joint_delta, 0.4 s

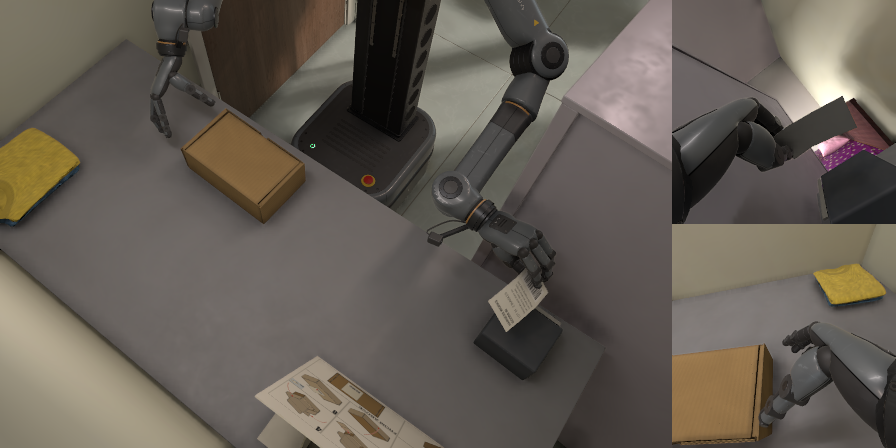R joints 8 31 -23 113 29 -63 74, 573 -130 97, 5 67 -74, 90 -35 -26, 96, tips 17 -13 122, 29 106 123, 6 107 125, -18 107 121. L joints 3 56 -18 79 -35 -85 108, 496 683 176, 10 80 -59, -8 -58 -81, 0, tips 17 -40 122, 24 -53 124, 6 -53 124, -13 -49 121. Torso joints 652. Base. Camera 1022 601 1146, -37 -26 -89, -59 81 1

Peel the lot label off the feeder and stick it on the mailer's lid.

R500500500501500499501500t500500500i500499500m500500500r500500499 L448518535692548501406500t501492497i499505498m500503499r500499500 B500500500
